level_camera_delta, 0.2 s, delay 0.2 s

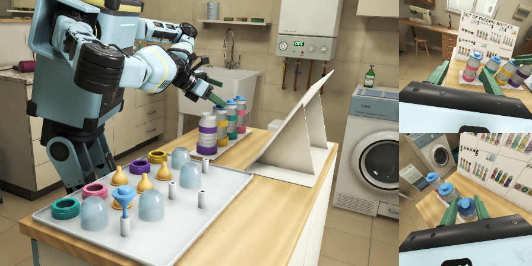R 76 261 1152, 77 55 34, 41 0 -91, 38. L 72 255 1417, 84 18 -51, -52 1 -85, 74. Base. Camera 416, 1 31 95, 100 -5 0

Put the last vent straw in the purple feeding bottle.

R480476439496504512504 L500500500 B500500500
